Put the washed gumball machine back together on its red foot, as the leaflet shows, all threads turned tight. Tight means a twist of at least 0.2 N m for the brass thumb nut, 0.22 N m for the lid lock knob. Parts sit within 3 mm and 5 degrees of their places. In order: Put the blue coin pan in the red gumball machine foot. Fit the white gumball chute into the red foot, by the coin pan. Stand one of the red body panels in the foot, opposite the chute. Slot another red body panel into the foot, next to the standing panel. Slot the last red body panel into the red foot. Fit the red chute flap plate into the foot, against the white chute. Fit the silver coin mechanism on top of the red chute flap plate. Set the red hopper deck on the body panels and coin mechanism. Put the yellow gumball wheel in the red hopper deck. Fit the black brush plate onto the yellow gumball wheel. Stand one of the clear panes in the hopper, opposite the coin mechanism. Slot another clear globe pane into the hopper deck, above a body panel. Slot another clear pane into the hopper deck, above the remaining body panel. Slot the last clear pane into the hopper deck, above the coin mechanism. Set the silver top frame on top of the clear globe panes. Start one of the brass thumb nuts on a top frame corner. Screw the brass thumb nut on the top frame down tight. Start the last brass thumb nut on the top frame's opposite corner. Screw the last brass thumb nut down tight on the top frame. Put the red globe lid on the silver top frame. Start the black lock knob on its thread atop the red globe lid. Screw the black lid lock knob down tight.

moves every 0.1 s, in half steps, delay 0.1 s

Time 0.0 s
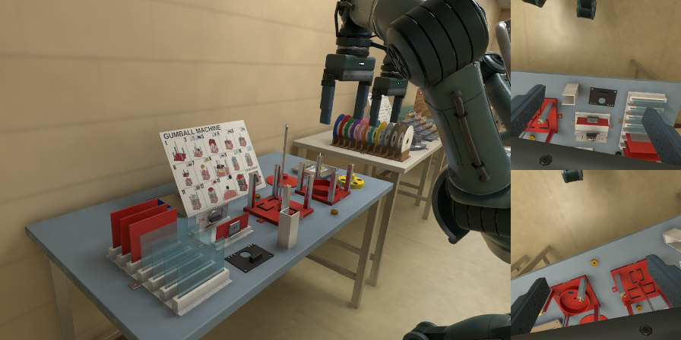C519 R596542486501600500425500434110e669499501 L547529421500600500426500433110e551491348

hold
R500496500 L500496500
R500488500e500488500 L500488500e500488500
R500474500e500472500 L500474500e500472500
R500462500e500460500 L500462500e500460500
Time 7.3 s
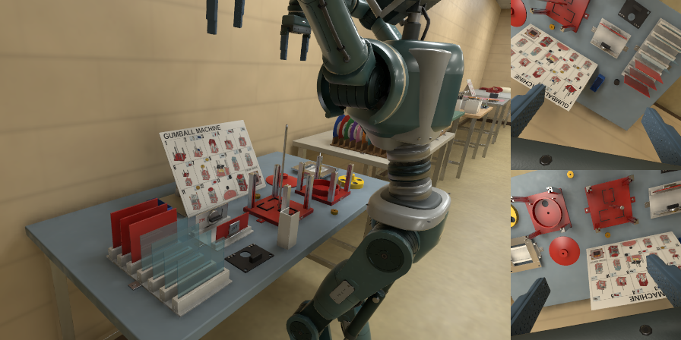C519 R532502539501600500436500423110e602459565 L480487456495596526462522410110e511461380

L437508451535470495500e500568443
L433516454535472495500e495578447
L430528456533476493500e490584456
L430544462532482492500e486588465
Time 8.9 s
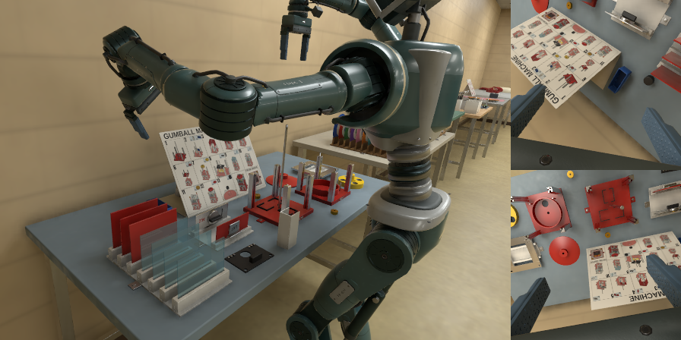C519 R532502539501600500436500423110e602460565 L442545459516580558454558433110e490519378

L511566574486544517500e463506569
L510556569484544518500e468496568
L510548562484542518500e471492568
L507540556484542521500e475486564
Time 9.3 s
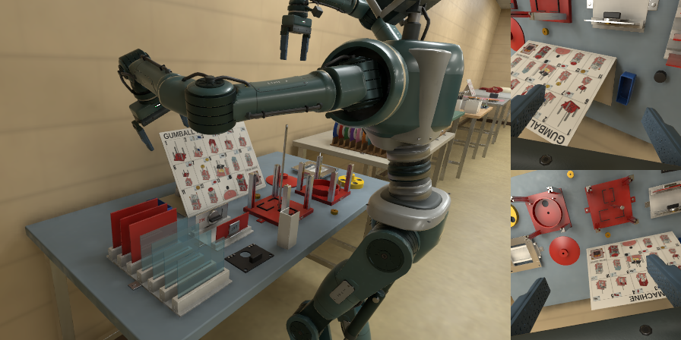C519 R532502539501600500436500423110e602459565 L444559474523588542427544447110e482521393

L505532547482542522500e480480561
L500522541482538522500e481478562
L497516534481536521500e488474554
L493512526482532520500e489472550
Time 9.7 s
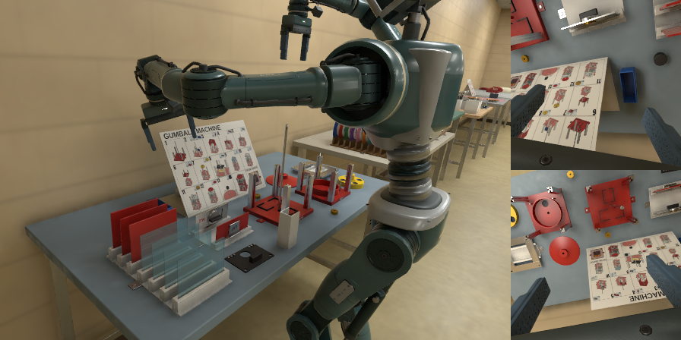C519 R532502539501600500436500423110e602459565 L445565484518596523409525468110e477517407

L492506522484530518500e491470546
L488500517484526518500e495472541
L487498513486522517500e497480534
L489496509487518513500e500480528
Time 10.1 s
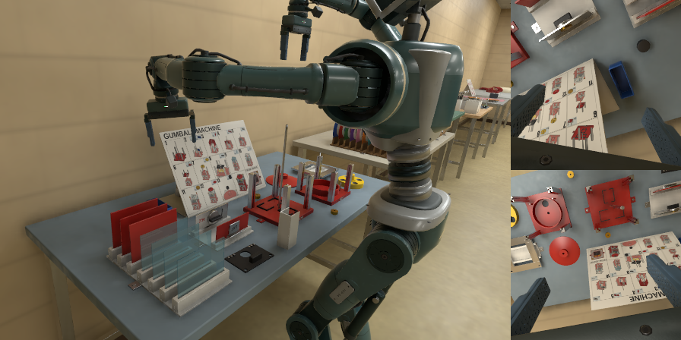C519 R532502539501600500436500423110e602460565 L443566488508599508401509486110e476511417

L491496508489516512500e499484524
L492496506492512509500e501484514
L494496502495508507500
L496498501
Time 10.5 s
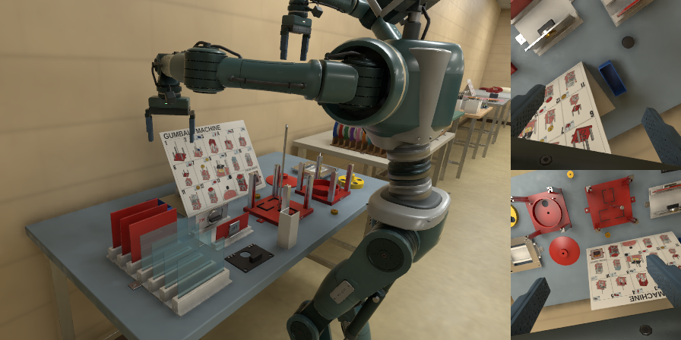C519 R532502539501600500436500423110e602459565 L441565490501600501400501496110e475508422

hold
hold
L498470501500490500500
L488448502500480500460
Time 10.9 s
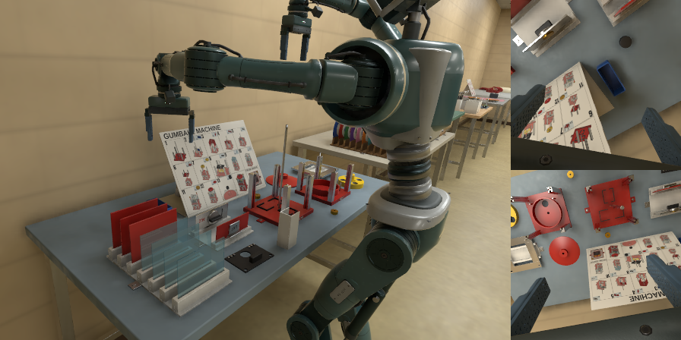C519 R532502539501600500436500423110e602459565 L440564490500600500400500497110e475507423

L464470506500468500460
L444518507500458500460
L448566506500450500460
L465598505500446500460
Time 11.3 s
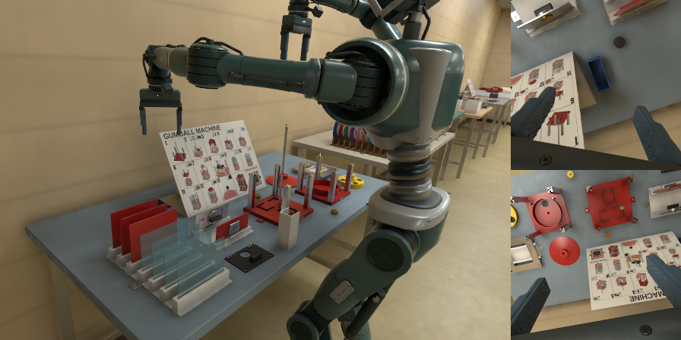C519 R532502539501600500436500423110e602459565 L432562491500600500404500471083e476506428

L481610502500446500460e502548527
L488610502500448500460e507544521
L493600501500456500461
L497586500500468500500
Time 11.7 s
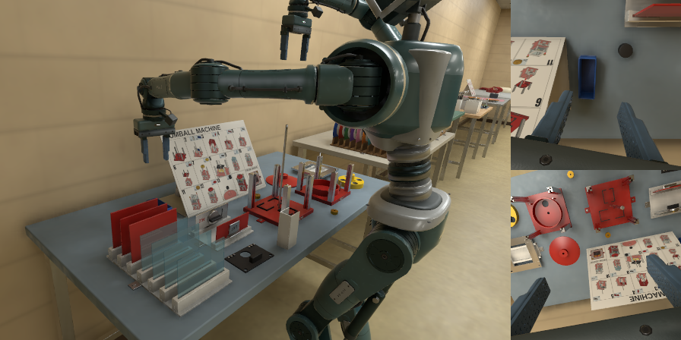C519 R532502539501600500436500423110e602460565 L428584491501600500422500437047e476515434

L500568500500480503500
L500552500500490503500
L500528500
hold
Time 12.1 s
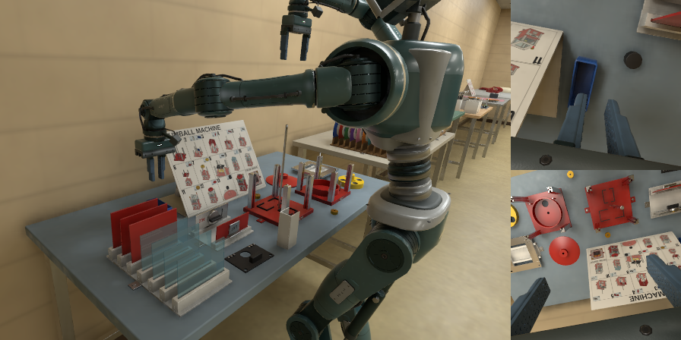C519 R532502539501600500436500423110e602459565 L428598491500600500431500427022e478523438

hold
L500500500
R500502500
R500510500e500510500 L500510500e500508503
R500526500e500526500 L500526500e500524503
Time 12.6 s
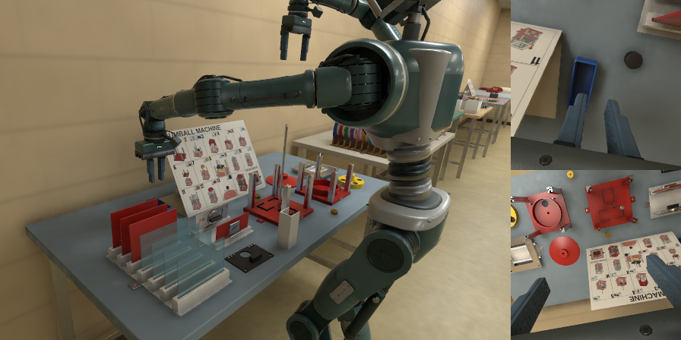C519 R532503539501600500436500423110e602460565 L428598491499600500431500427022e478524438

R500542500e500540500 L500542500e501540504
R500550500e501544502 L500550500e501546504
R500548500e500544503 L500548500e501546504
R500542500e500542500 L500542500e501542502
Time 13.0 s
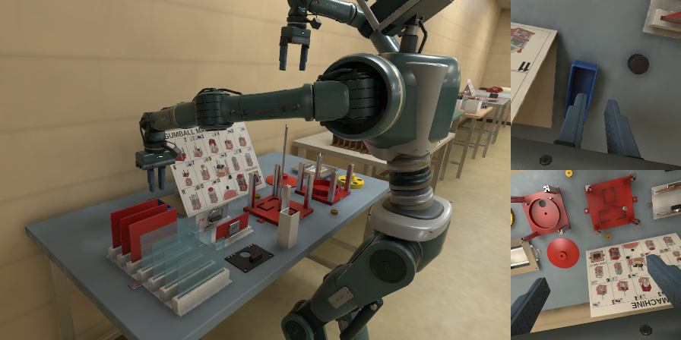C519 R532512539501600500436500423110e602467565 L428608491500600500431500427022e478531439

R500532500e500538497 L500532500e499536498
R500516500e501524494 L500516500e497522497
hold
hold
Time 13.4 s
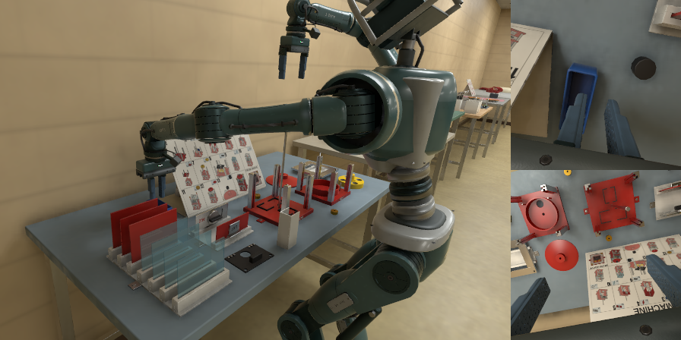C519 R532517539501600500436500423110e602474565 L428613491499600500431500427022e478538438

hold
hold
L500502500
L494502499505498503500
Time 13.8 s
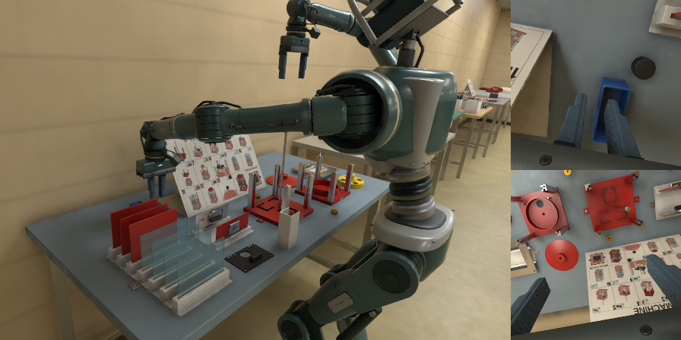C519 R532517539501600500436500423110e602474565 L428613491500600500431500427022e478538438

L482502500513492513500
L471502496517490517534
L469502494513494513500
L476504493
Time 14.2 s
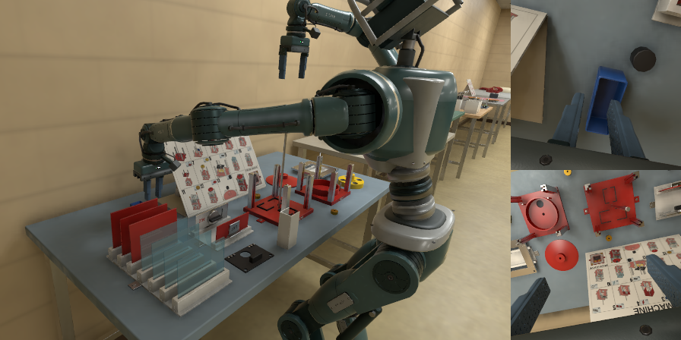C519 R532517539501600500436500423110e602474565 L424614491491599508435500424032e477538433

L487502497
hold
hold
hold
hold
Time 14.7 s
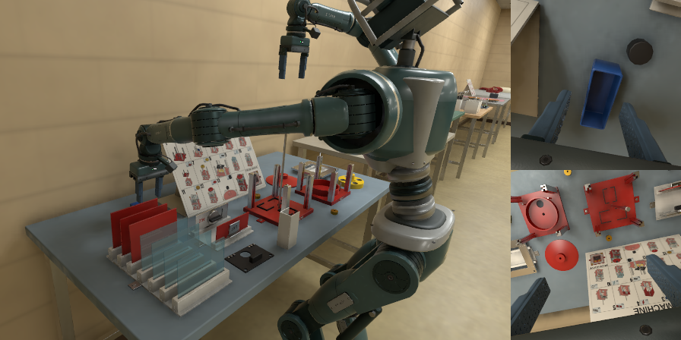C519 R532517539501600500436500423110e602474565 L422614490490599509435501424056e477539433

L495520494500498500500
L490538490500496500500
L491548492
L493544498
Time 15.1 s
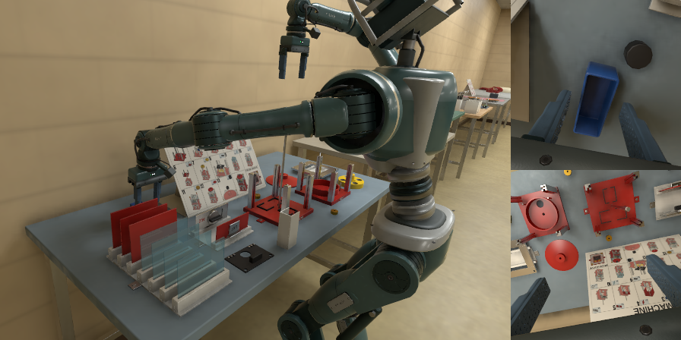C519 R532517539501600500436500423110e602474565 L420619489490599509436501423056e478541434

L496538501
L497530503
L498518501
hold
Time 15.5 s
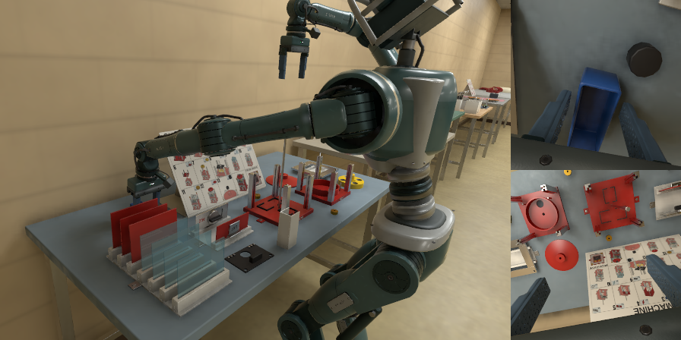C519 R532517539501600500436500423110e602474565 L420626489490599509436501423056e480546439

hold
hold
L500498500500500500460
L500500500500500500460
L500500500500500500460
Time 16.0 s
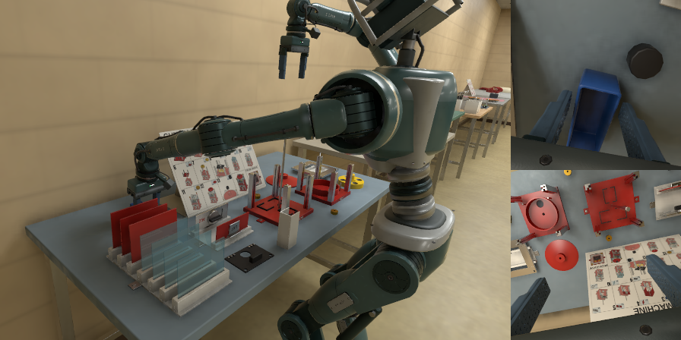C519 R532517539501600500436500423110e602474565 L420627489490599509436501423050e480547439

L500500500500500500460
hold
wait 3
R500496500 L500496500
R500482500e500484500 L500484500e498478501
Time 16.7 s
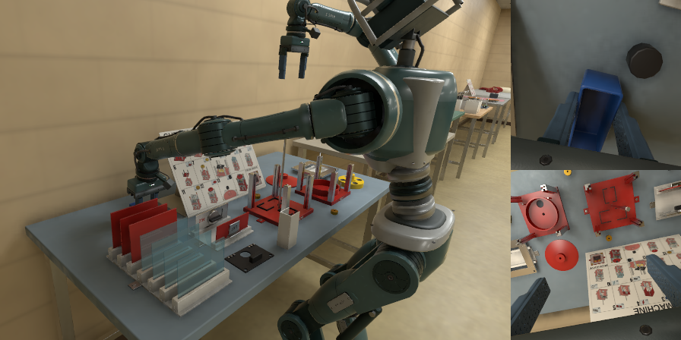C519 R532517539501600500436500423110e602474565 L420627489490599509436501423039e480547439

R500466500e500466500 L500466500e498462501
R500452500e500456500 L500450500e499452498
R500450500e499456498 L502448499e498452494
R500452500e499456498 L500450500e497454497
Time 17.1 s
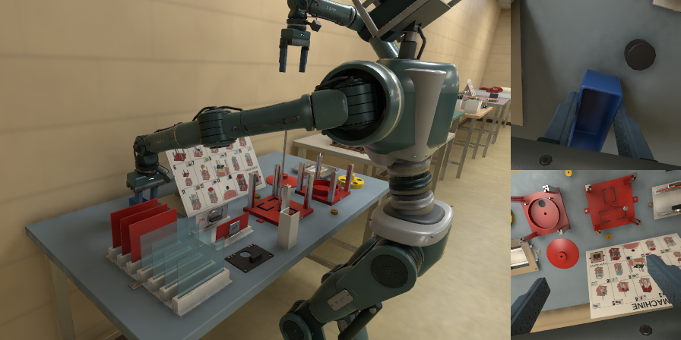C519 R532511539501600500436500423110e602468565 L420620489490599509436501423039e480540439

R500462500e500458500 L500462500e503460503
R500478500e500468503 L500478500e505472509
hold
hold
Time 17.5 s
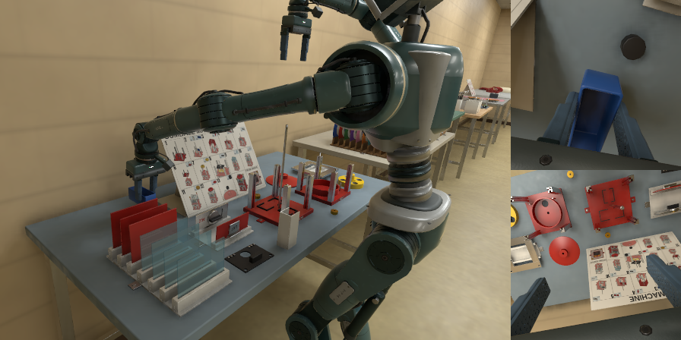C519 R532502539501600500436500423110e602460565 L420612489490599509436501423039e480532439

hold
hold
hold
R500498500 L521482493500506500500
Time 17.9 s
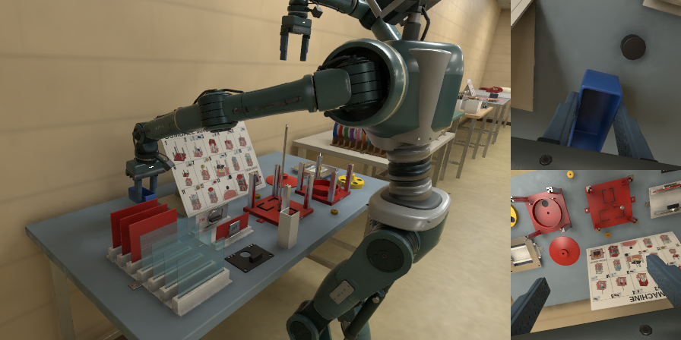C519 R532503539501600500436500423110e602460565 L420612489490599509436501423039e480532440

L544468484500512500500
L565462472499516498500
L584466467497520497500
L599470463496526498500
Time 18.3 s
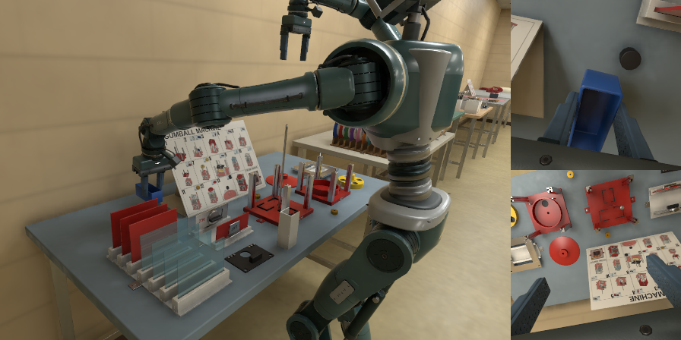C519 R532502539501600500436500423110e602460565 L428607486490599510431500428039e477526426

L611472458497532497500e505468408
L615470457499536498500e510468414
L617470456497538497500
L618470457497540497500
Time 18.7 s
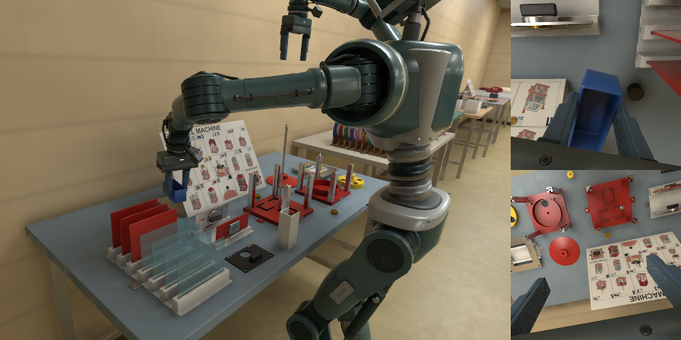C519 R532502539501600500436500423110e602460565 L450600478493599510417499445039e478520406

L618470460497542497500
L618470473499542498500
L619466493499544498500
L613464521499544498500e493488516
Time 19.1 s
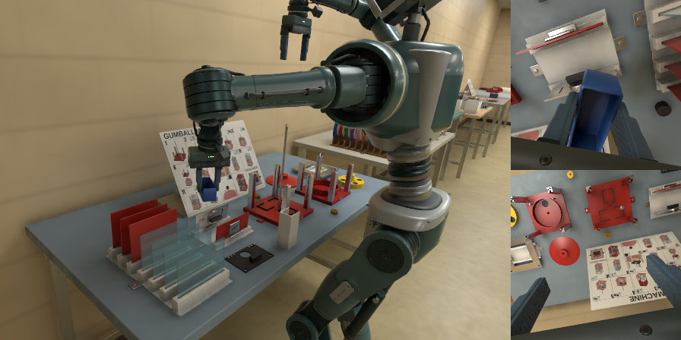C519 R532502539501600500436500423110e602460565 L474594470496599510404500472039e482517393

L603462550499544498500
L591464576499544498500
L573468595500544497500
L562470604502544499500
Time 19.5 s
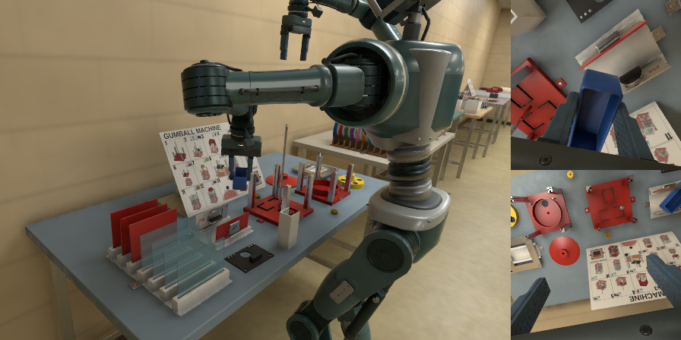C519 R532502539501600500436500423110e602460565 L496586479500599510400500503039e478515402

L556472606502542499500e489490625
L554484606504540499500e500496619
L551512603504538499500e509510612
L545550590504536499500e517528600
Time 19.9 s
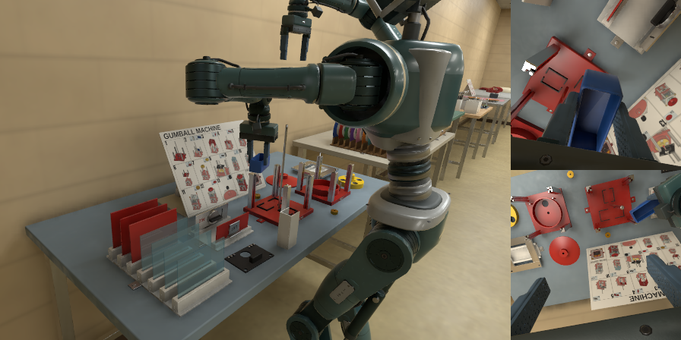C519 R532502539501600500436500423110e602459565 L509581502504599510406501534039e476514428

L535584567504532499500
L521604542504528499500
L511606522503524500500
L503592510503518500500
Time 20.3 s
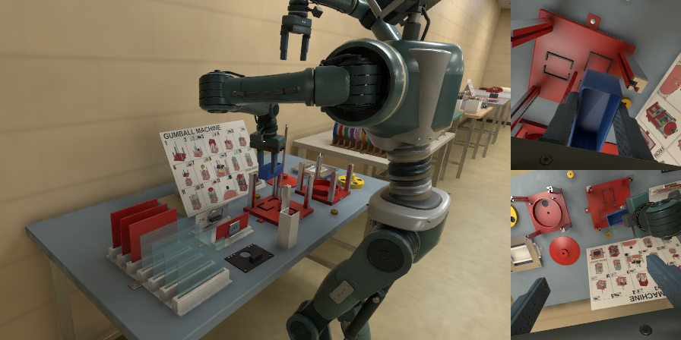C519 R532502539501600500436500423110e602460565 L517596517508599510417501556039e480523446

L500574503503512500500
L500550500
L499524498
L499506498500500500500
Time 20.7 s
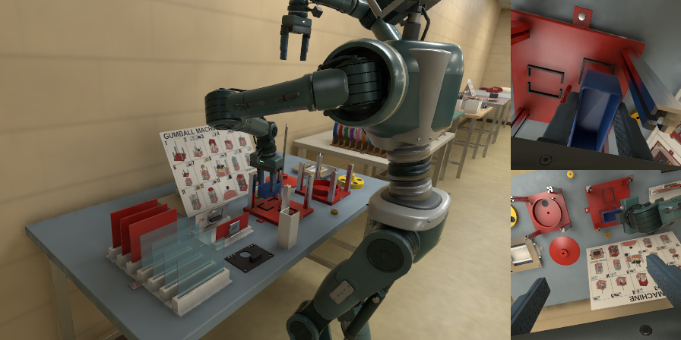C519 R532502539501600500436500423110e602460565 L518612518509599511423500564039e483532448

hold
hold
L507502505
L512510508498500501500
L511526507
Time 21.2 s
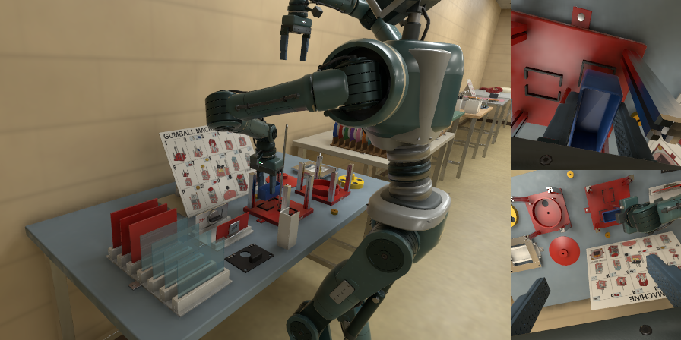C519 R532502539501600500436500423110e602460565 L518613519509599511423500564039e483533448

L503538503e509514511
L500534500
L500524500
L500518500
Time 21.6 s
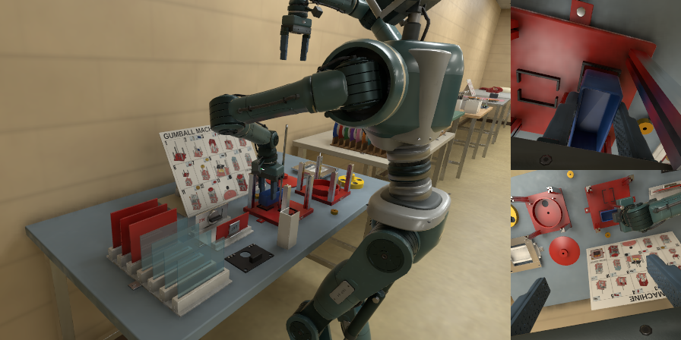C519 R532502539501600500436500423110e602460565 L519620520508599510423500564039e485535451

L500514500
L500508500
hold
hold
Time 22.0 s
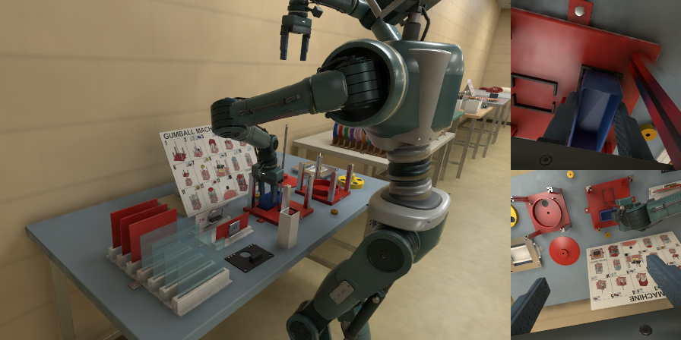C519 R532502539501600500436500423110e602460565 L519622520509599510423500564039e486537451

L499502498500500500517
hold
hold
hold
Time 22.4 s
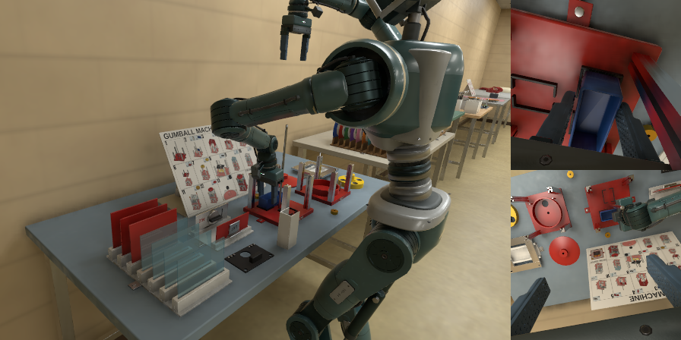C519 R532502539501600500436500423110e602460565 L519623519509599511423500564051e486537451

L501482502
L500452500
L496422498498500501470
L494400492
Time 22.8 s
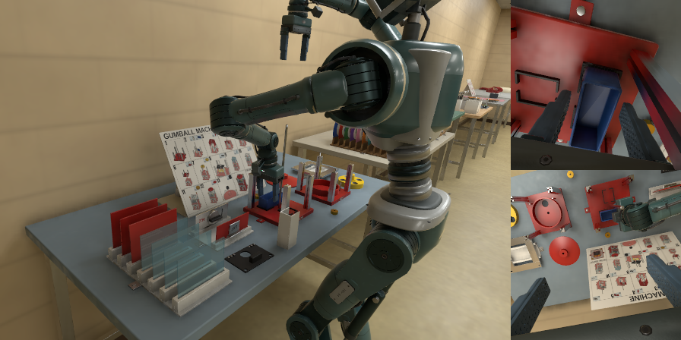C519 R532502539501600500436500423110e602460565 L519618520509599511423500564056e485535450

R501514489498496501500 L483394483498500501500e474434475
R502540467497486503500 L466398468498500501500
R501566448495476504460 L444422450497500503500
R502584433494466508460 L427456433
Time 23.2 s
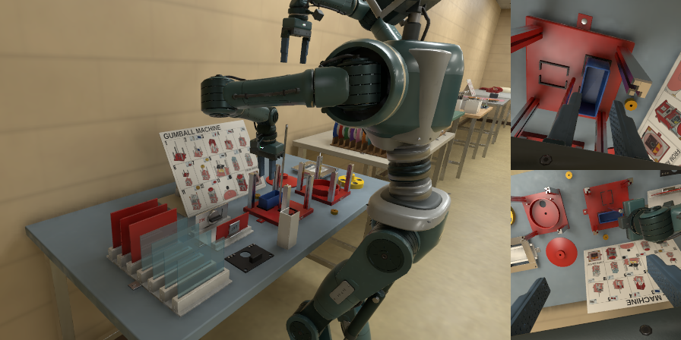C519 R532506536500600499440499420110e601461566 L515597516507599510423499564029e480522445

R503594425492458509460e481528515 L414482423496500501500
R503598422492452512466e473532512 L410494422
R502598421493448514500e466536510 L407498424497500503500
R502598421491446515500e459542507 L407500424497500503500
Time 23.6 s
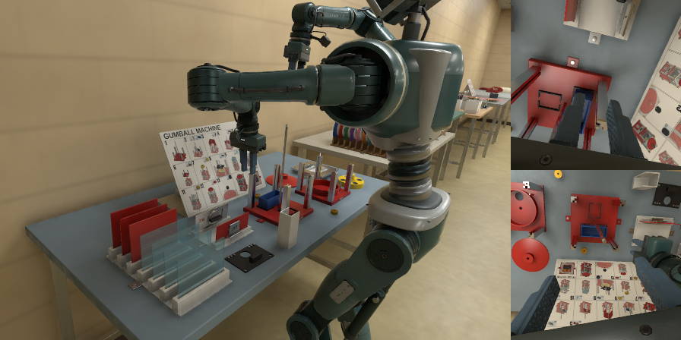C519 R533525521495600493466491406082e597467569 L498590501506600508423500564026e476517425

R501596422493444516500e456544503 L406500427497500503500
R501596422492442519500e451546497 L406500427495500504500
R502598421494442521500 L403500427
R502598421497444521500 L403500427497500503500
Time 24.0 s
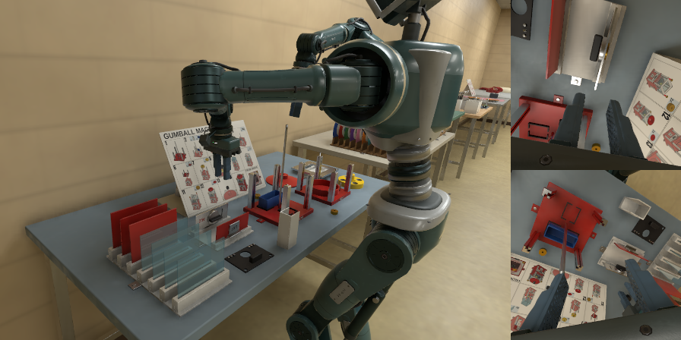C519 R533546504487598484508485402066e587476569 L478590485504600505423500564026e477515409

R502598421498446523500 L405502428497500503500
R501596422499448524500 L405500428497500503500e511490463
R502596423499450524500 L405500428497500503500
R502598423501454523500 L403498427497500505500
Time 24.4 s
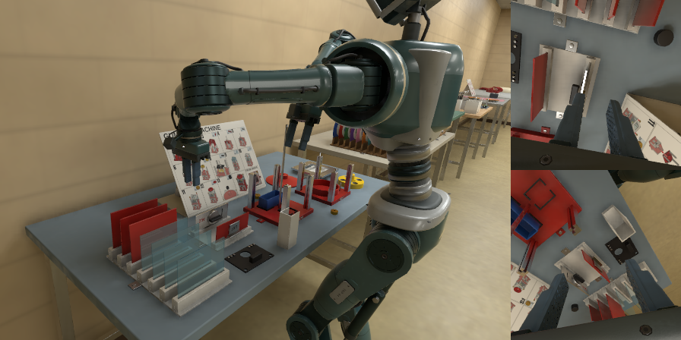C519 R534567487480595475549487414066e574487564 L457590469503600503423500564026e479514399

R500596430501460520500 L406500427
R499590442501468517500 L405500428497500503500
R498578457501478514500 L410500432497500503500
R500564474500488510500 L419500440e495498512
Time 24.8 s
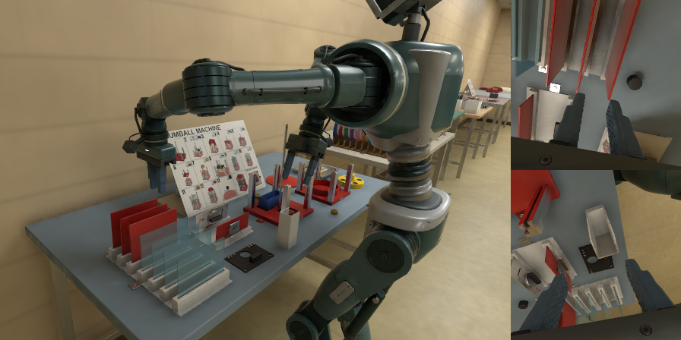C519 R535587471475591468574496433066e562502554 L437590453502600501423500564026e481515395

R498544488501494504500 L432500449
R497522497 L447500464500500503500
L467500475
L485500489
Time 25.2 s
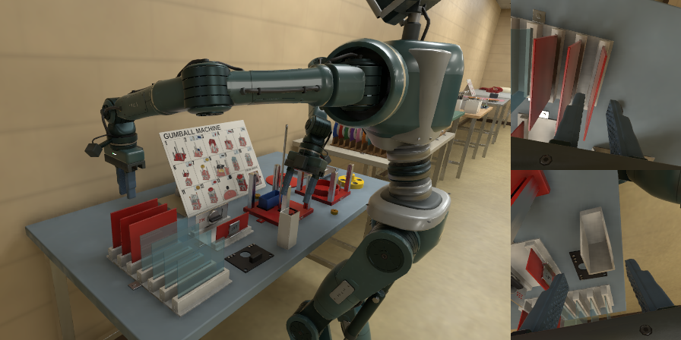C519 R535597467474590467578500438066e559510551 L422590442501600501423500564026e480515398

hold
hold
R499522496
R497544490
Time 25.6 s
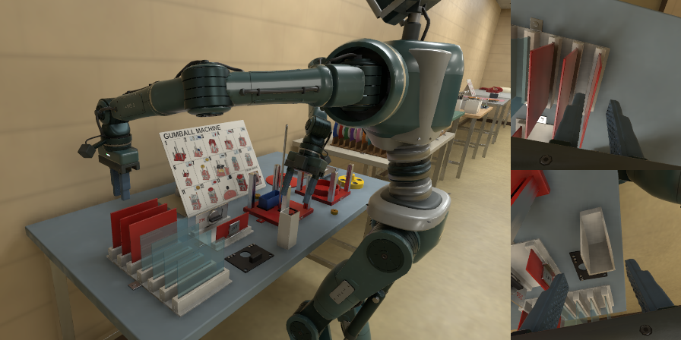C519 R535597467474591467578500438066e559510551 L420590441500600500423500564026e480515399

R494554487
R493552488
R495544491
R495534494e502536493
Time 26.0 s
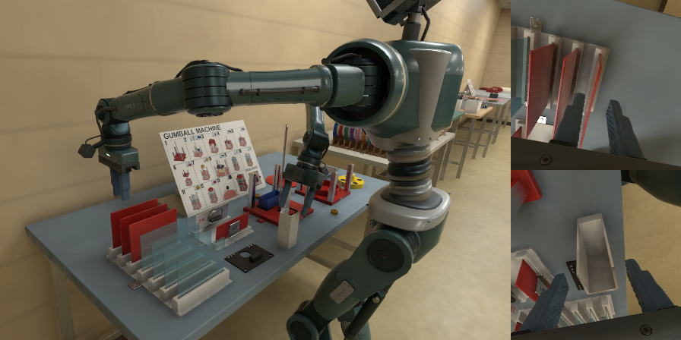C519 R534607465474591467578500438066e557519547 L420590441500600500423500564026e480515398

R497520497e504528499
hold
R498500501
hold
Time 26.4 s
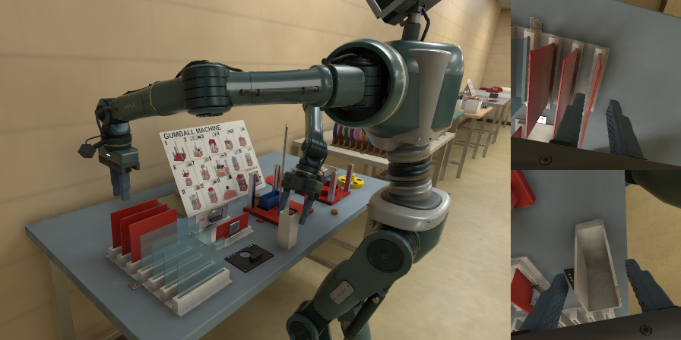C519 R533612464474591467578500438066e558524547 L420590441500600500423500564026e480515398

R500500500500502500460
R500500500500502500460
R500500500500500500460
R500500500500500500460
